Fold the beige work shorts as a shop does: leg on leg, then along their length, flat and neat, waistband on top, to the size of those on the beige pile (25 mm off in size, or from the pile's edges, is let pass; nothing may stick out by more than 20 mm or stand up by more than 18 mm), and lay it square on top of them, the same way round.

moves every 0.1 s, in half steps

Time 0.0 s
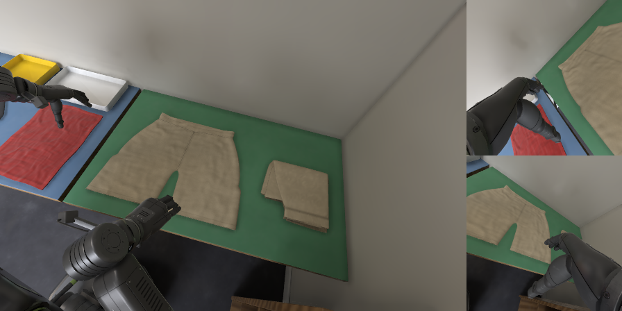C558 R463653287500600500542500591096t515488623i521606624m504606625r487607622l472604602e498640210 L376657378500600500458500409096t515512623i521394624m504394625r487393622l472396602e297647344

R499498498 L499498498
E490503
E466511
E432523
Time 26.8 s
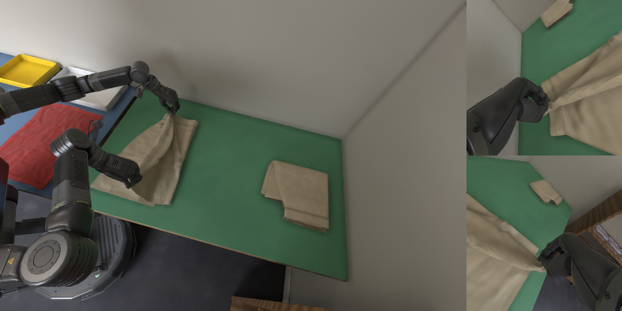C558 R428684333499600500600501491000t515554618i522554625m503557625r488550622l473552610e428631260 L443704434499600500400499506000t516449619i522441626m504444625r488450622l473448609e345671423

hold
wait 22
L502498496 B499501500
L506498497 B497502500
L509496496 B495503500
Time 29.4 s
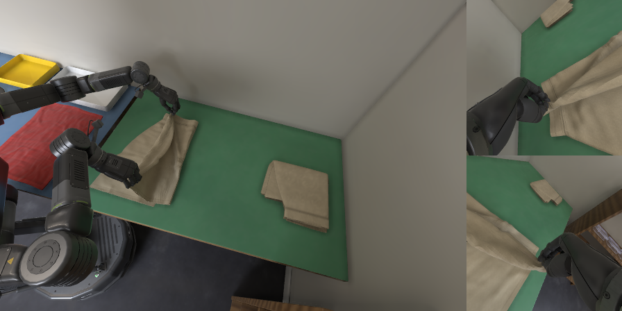C558 R428684334499600500600501491000t515554618i522554625m503557625r488550622l473552610e427631260 L444704434499600500400499506000t516449619i522441626m504444625r488450622l473448609e345671423

L512494495 B494505500
L518496491 B492506500
L524498492 B490507500
L526498493 B489508500
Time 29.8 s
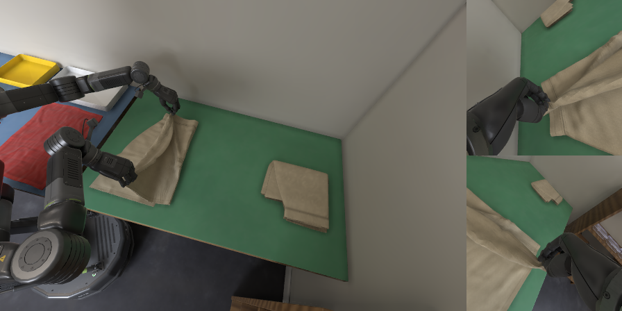C558 R424684334499600500600501491000t515554618i522554625m503557625r488550622l473552610e423631261 L443704434499600500400499506000t516449619i522441626m504444625r488450622l473448609e345670421

L528494490 B488509500
L528498490 B488509500
L530498491 B487509500
L530496491 B487510500
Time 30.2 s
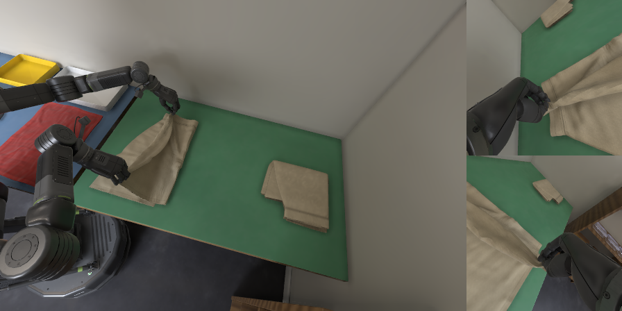C558 R417684336499600500600501491000t515554618i522554625m503557625r488550622l473552610e417631263 L443704433499600500400499506000t516449619i522441626m504444625r488450622l473448609e346667418

L530496491 B487510500
L529496492 B488509500
L527498491 B488508500
L525498490 B489508500
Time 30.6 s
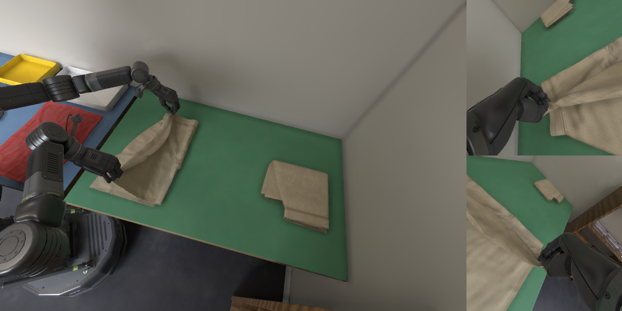C558 R411684337500600500600500491000t515554618i522554625m503557625r488550622l473552610e411631264 L443704434499600500400499506000t516449619i522441626m504444625r488450622l473448609e346663414

L522496491 B491507500
L519494494 B492506500
L514498494 B493505499
L509498496 B495503499
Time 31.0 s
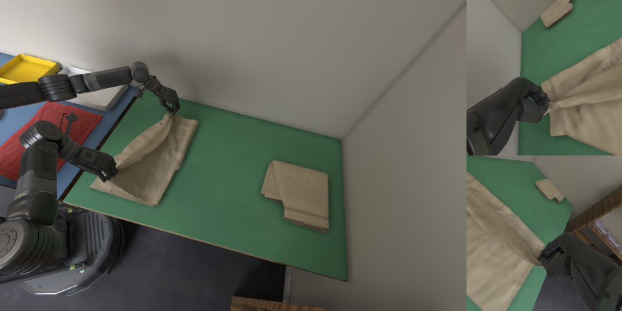C558 R407684338499600500600501491000t515554618i522554625m503557625r488550622l473552610e406631265 L443704434499600500400499506000t516449619i522441626m504444625r488450622l473448609e348659410

L505496496
hold
hold
hold
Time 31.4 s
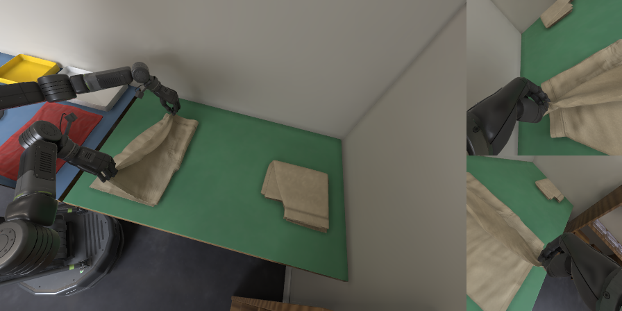C558 R407684338499600500600501491000t515554618i522554625m503557625r488550622l473552610e406631265 L444704433499600500400499507000t516449619i522441626m504444625r488450622l473448609e349657408

hold
L495496497
hold
hold
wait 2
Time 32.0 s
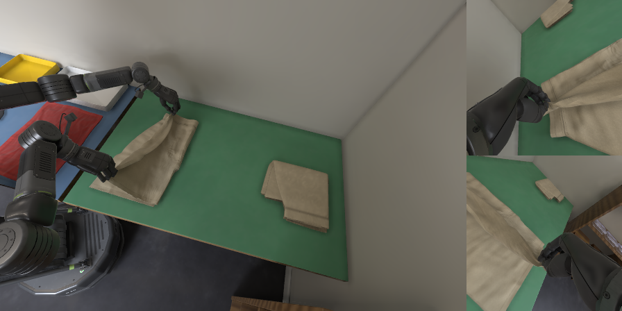C558 R407684338499600500600501491000t515554618i522554625m503557625r488550622l473552610e406631265 L444704433499600500400499506000t516449619i522441626m504444625r488450622l473448609e348658408

R493500501501500498500 L496498498499500497500
R487502500500502496500e495486513 L494498499500500496500
R481504502498502495500e494478515 L491500500499500493500
R479504502498502495500e494476517 L491500500500502491500
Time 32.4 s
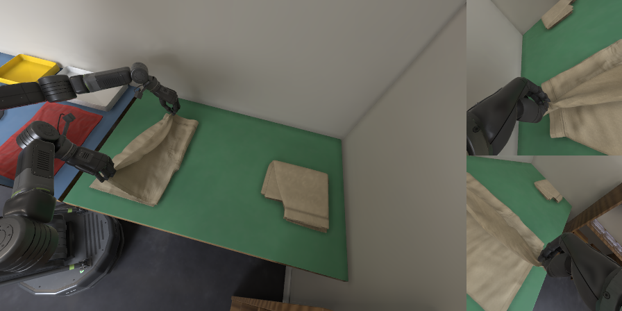C558 R405685338502600500600498490000t515554618i522554625m503557625r488550622l473552610e405629267 L444704433502600500400502507000t516449619i522441626m504444625r488450622l473448609e346661411

R476508503499502493500e494482521 L490502502498502490500
R473508504499502493500e493484528 L490502502498502490500
R470510505500502491500e490480533 L488500501499502488500
R470514502498504490500e487470538 L488506501499502488500
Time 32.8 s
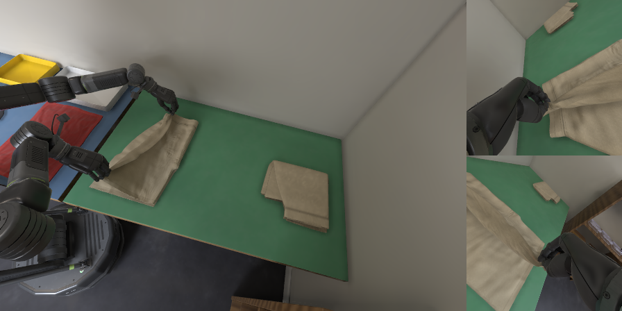C558 R400687339507600500599493489000t515554618i522554625m503557625r488550622l473552610e403625272 L442705434509600499401509508000t516450619i522441626m504444625r488450622l473448609e340667415

R470512505498504490500t506524484e482468540 L489500503498502486500t505472482
R469514504498504490500e484484544 L488502501498502486500
R467518503498504490500e486498545 L486504502498502486500
R467520503498504490500m502487494e481492551 L487506500498502486500
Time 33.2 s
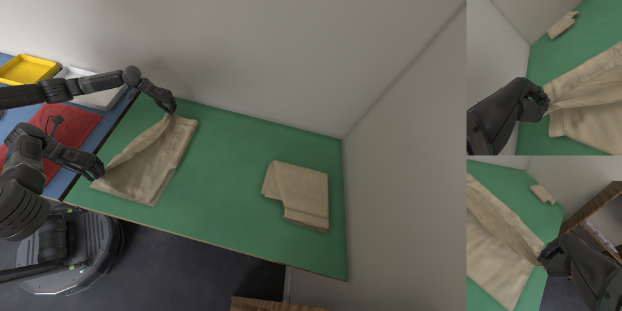C558 R394690341514599498598486486000t515554618i522554625m503557625r488550622l473552610e400621281 L441706435519598498402519509000t516449620i522440626m504444626r488450622l473448609e334673419

R469522504498506490500e473484556 L487508503498502486500
R470520505497506487500e475494557 L488502505497502483500
R470524502497506487500e488520550 L486504502497502483500
R472524501499504488500e491536545 L486504502499502484500
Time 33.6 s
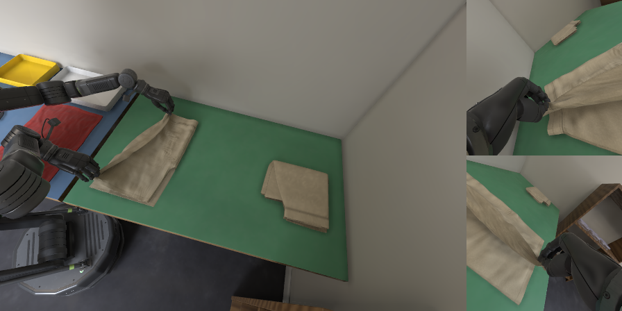C558 R388695342522597496596477483000t515554618i522554625m504558625r488550622l473552610e396620292 L438707436530595496405530510000t516449620i522440627m504444626r488450622l473448609e327679422

R475526501498504490500e495550540 L488506501498502486500
R477526502498506490500e497554537 L489504503498502486500
R477530502498506490500e491550540 L487508503498502486500
R479526502498506490500e481528542 L489502503499502484500
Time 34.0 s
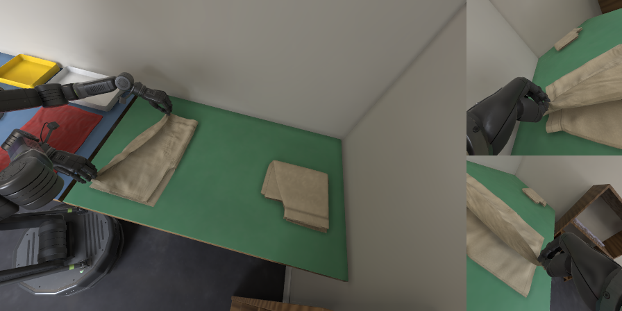C558 R384701343529595494593470480000t515554618i522554625m504558625r488550622l473552610e395630300 L437709436539592495409539511000t516449620i522440627m504444626r488450622l473448609e322684423

R479528501497506489500e475516544 L488504501498502486500
R479526501497506492500e475514541 L488504501498500486500
R484526501497504492500e478508534 L491502500499502488500
R487524500499504493500e476512533 L492502503498502490500
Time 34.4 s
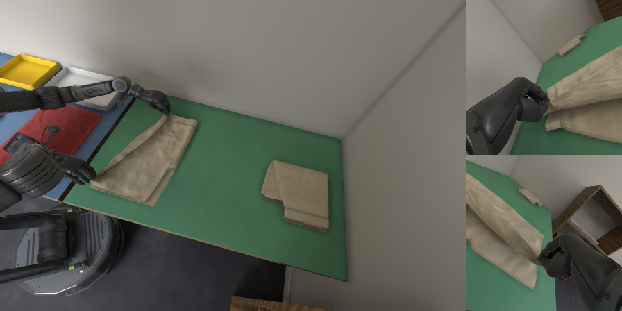C558 R380707343535593491590464477000t515554618i522554625m504558625r488550622l473552610e390633308 L435710437548588493413548512000t516449620i522440627m504444626r488450622l473448609e318688423

R489520499499504493500e479508528 L493500501500500491500
R489518499498504495500e484512523 L493504501500500491500
R492514498e486510518 L494500499499500493500
R492512498499502497500e487512516 L496500500498500495500
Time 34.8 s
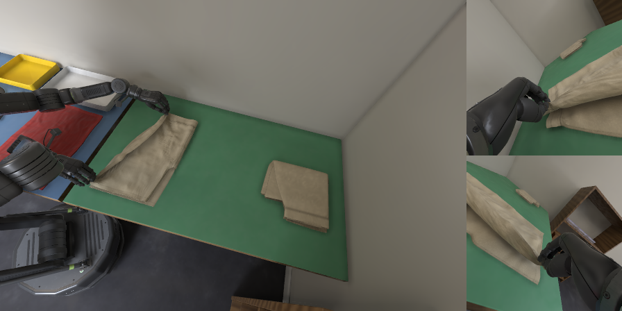C558 R379711344539592489588460475000t515554618i522554625m504558625r488550622l473552610e386635313 L434711438553585493416553512000t516449620i522440627m504444626r488450622l473448609e315691422

R496506498e490504511 L498496499
Re495502504 L498498499501500498500
hold
hold
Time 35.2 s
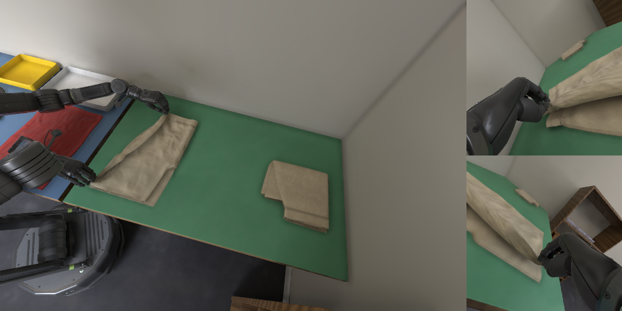C558 R378712344539591489588459475000t515554618i522554625m504558625r488550622l473552610e385636314 L434711438554584492417555511000t516449620i522440627m504444626r488450622l473448609e315691422

hold
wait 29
R497500496 L497498496500502500500
R498504499 L496500495
R497506501 L495504497501502498500
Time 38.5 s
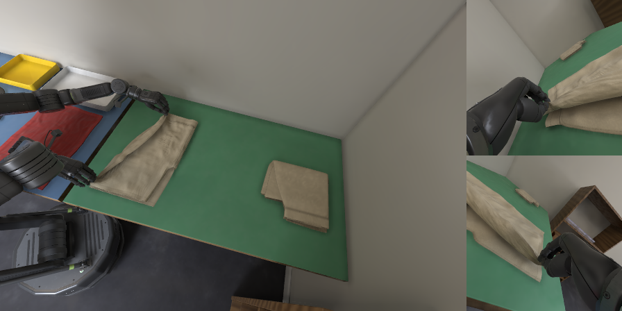C558 R378713344539591489588459475000t515554618i522554625m504558625r488550622l473552610e385636314 L433712438554584492417555512000t516449620i522440627m504444626r488450622l473448609e315691422

R497508501 L495506497500502496500
R496510503 L495508497
R496510503e497514505 L493508496499504497500
R498510504e497518505 L493510496499504497500
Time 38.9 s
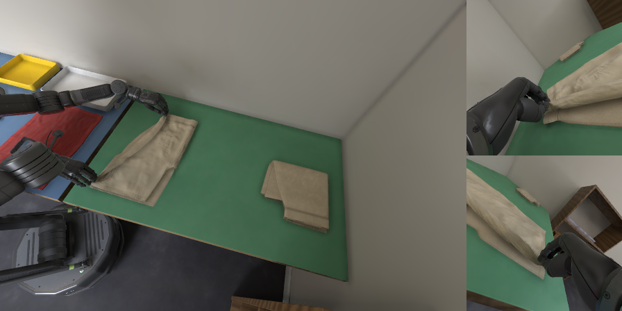C558 R378715345539591489588459475000t515554618i522554625m504558625r488550622l473552610e385638315 L432714438556583491419556514000t516449620i522440627m504444626r488450622l473448609e314693421

R499512502e502518501 L493510496499504497500
R499512502 L493508496
R497508501 L493506496501502498500
R496506503500500500500 L493506496501502498500
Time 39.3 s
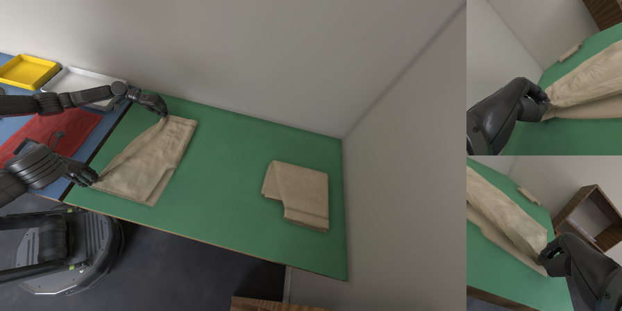C558 R378718346539591489588459475000t515554618i522554625m504558625r488550622l473552610e384641316 L431716437557582489420558515000t516449620i522440627m504444626r488450622l473448609e313695420

R497504501 L496504495499502497500
R498502499 L497500496
hold
hold
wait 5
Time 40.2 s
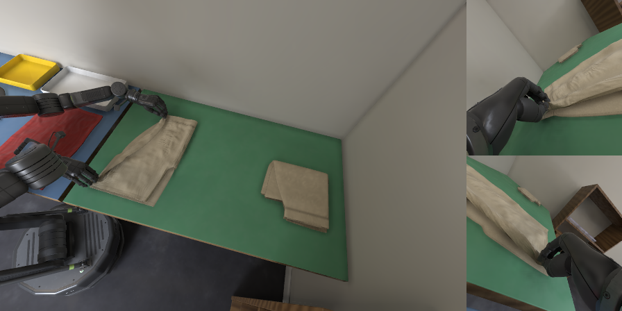C558 R377718346539591489588459475000t515554618i522554625m504558625r488550622l473552610e384642316 L431717437557581488420559515000t516449620i522440627m504444626r488450622l473448609e313695420

R499498497501500503500t505523485 L499496497502500501500
R499498497502498505500t504516490i498483492m500490495r500501500l500502500e509508491 L498496499503500504500t503480488i498523490m501511495r500498500l500499500
R498498499502498505500t501498501i499495497m500496498r500506500l500505500e513512489 Lt501498499i498511496m500503498r499494500l499494500
R496500498502498505500t500484506i499502500m500500499r500508500l500506500e513512489 L496496498500500504500t500512504i500504498m500499499r500492500l500493500
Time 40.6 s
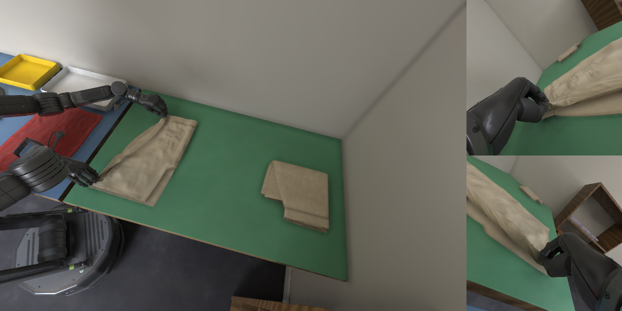C558 R377718346536593490589462475000t515554618i523555625m503558625r488554622l473555610e386643315 L431717437556582489419557516000t515450620i520439627m503443626r487447622l472445609e313695421

R496498498502498505500t500477506i499508501m501504500r500508500l500509500e510508489 L495498497500502504500t500519505i502500499m501494500r500492500l500490500
R496498500501498507500t500476507i499503501m501501500r500504500l500505500e510506489 L494496499502500505500i501503498m501498499r500496500l500496500
R494498499501498507500t500480503i499507500m500506500r500507500l500507500 L494498499502500505500t500515502i501495500m500494500r500493500l500493500
R494498499504498506500t500495501i499502500m500502500r500503500l500503500e510508489 L496496500t500503500i500498500m500499500r500497500l500498500
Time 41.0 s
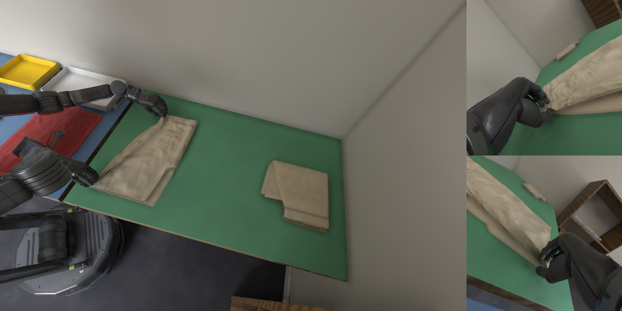C558 R376719347532594491591467476018t515528625i522561625m504562625r488562622l473564610e388644313 L430717438553584490417554517016t515471625i521439625m504438625r488439622l472437609e313694422

R494498499504496506500t500496500i499506500m500506500r500507500l500507500 L494496499502500505500t500504499i500493500m500494500r500493500l500493500
R494498499502496505500t500502499i500502500m500502500r500502500l500502500e511510488 L494496499502500505500t500500499i500497500m500498500r500497500l500497500
R494498499501498507500t500496499i500506500m500506500r500506500l500506500 L492496498502500505500t500505500i500494500m500494500r500494500l500494500
R492498498501498507500m500504500 L491496500502500505500r500496500l500496500
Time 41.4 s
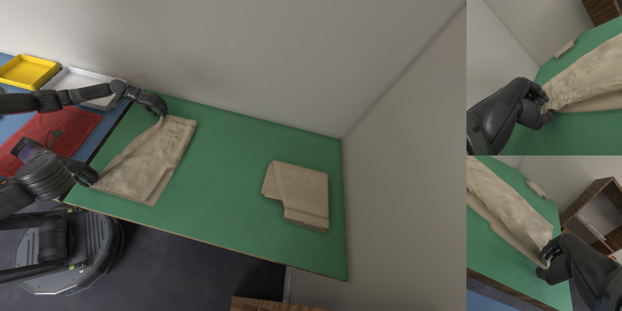C558 R375718347529596493593471478022t515528624i521565625m504566625r488566622l473568610e389646311 L429717438550586490416551517022t515472624i521435625m504435625r488434622l472432609e312693423

R491498500503498508500e507510490 L491496500502500505500
R491496500504496506500t500499500e507514490 L491496500502500505500
R491498500503496508500e507512490 L489496499502500505500
R489496499501496507500e506510492 L487496500502500505500
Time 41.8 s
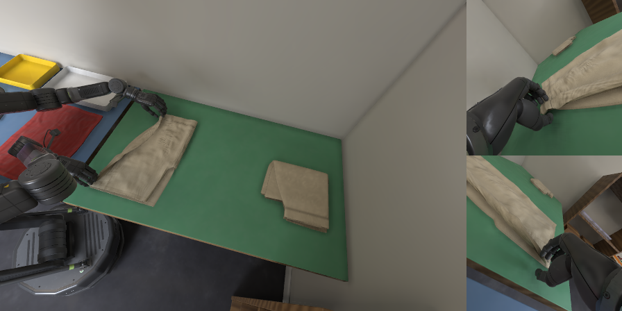C558 R373718347523597495595477480029t515525624i521568626m504569625r488569622l473571610e391648308 L426717438546588491414547518028t515475624i521432625m504431625r488431622l472429609e311692424

R487496500501496507500e505510494 L486494502502500505500
R484496501503496508500e502510496 L484496501501500507500
R484496501503496508500e503510495 L483494503501500507500
R486496502503496508500e503510495 L481494502502500505500
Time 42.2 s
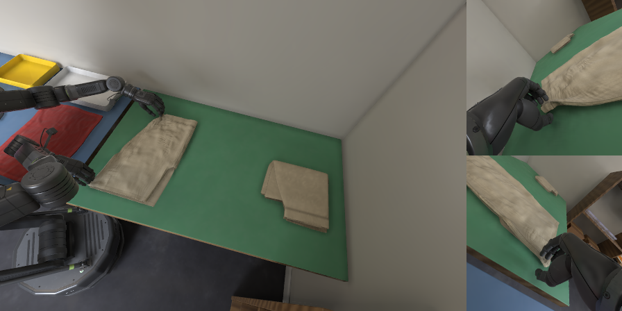C558 R370718348518598496597482482029t515525624i521568626m504569625r488569622l473571610e392649307 L424716439543590492412544518028t515475624i521432625m504431625r488431622l472429609e309690426

R484496501503496508500e502510496 L479496501502500505500
R481496502503496508500e502510496 L479498502501500507500
R481494502500496509500e501510498 L478492504501500507500
R481494502501496507500e501510498 L479494501501500507500
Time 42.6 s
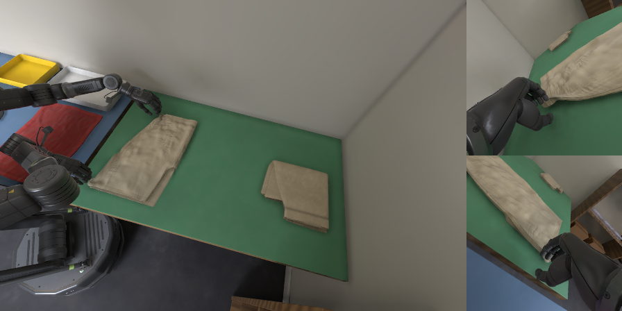C558 R366717349512599498598488485029t515525624i521568626m504569625r488569622l473571610e393651306 L419716440538592493410539518028t515475624i521432625m504431625r488431622l472429609e306689428

R488496501502496505500e501508498 L487496500
hold
hold
hold
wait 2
